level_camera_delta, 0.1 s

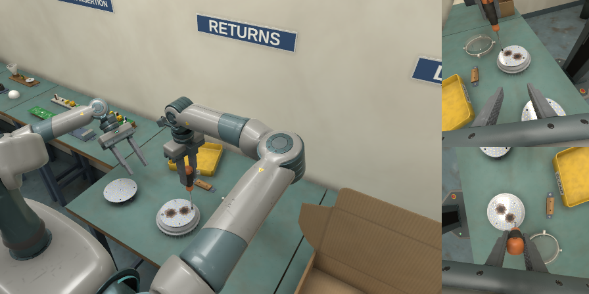R -117 764 777, 1 100 -1, 68 0 73, 32. L -323 833 905, 53 71 -47, -67 0 -74, 56. Base. Camera 968, -1 63 78, 100 1 0

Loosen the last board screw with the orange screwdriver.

R500503499500426500468 L500500500 B500500500
